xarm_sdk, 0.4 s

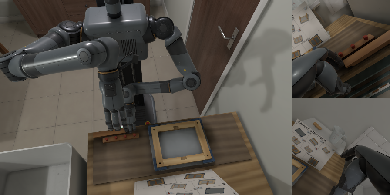R 506 4 490, 0 0 -100, 100 0 0, 96, tips 17 -13 122, 29 106 123, 6 107 125, -18 107 121. L 360 -18 35, 2 -9 -100, -100 -5 -1, 52, tips 17 -13 124, 27 -81 125, 6 -81 125, -16 -81 121. Base. Camera 808 78 1065, -52 3 -85, 10 99 -3
right.set_servo_cartesian([505.6, 3.7, 490.0, -180.0, 0.0, 90.0])
right.set_gripper_position(850)
right.move_thumb(16.8, -12.7, 121.9)
right.move_index(29.1, 106.0, 123.5)
right.move_middle(5.6, 107.0, 124.6)
right.move_ring(-18.0, 106.8, 121.1)
left.set_servo_cartesian([360.0, -17.6, 34.9, -179.3, -5.2, -87.0])
left.set_gripper_position(458)
left.move_thumb(17.0, -12.7, 123.8)
left.move_index(26.6, -80.7, 124.7)
left.move_middle(5.6, -81.1, 124.7)
left.move_ring(-15.6, -81.2, 121.3)
base.move(0.0, 0.0, 0.0)

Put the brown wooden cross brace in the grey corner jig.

right.set_servo_cartesian([505.5, 3.9, 490.2, -180.0, 0.0, 90.0])
left.set_servo_cartesian([362.4, -54.0, 35.6, -179.2, -5.2, -87.1])
left.set_gripper_position(460)
left.move_thumb(17.0, -12.8, 123.8)
left.move_index(27.0, -80.8, 124.7)
left.move_middle(5.6, -81.8, 124.6)
left.move_ring(-15.8, -81.4, 121.3)
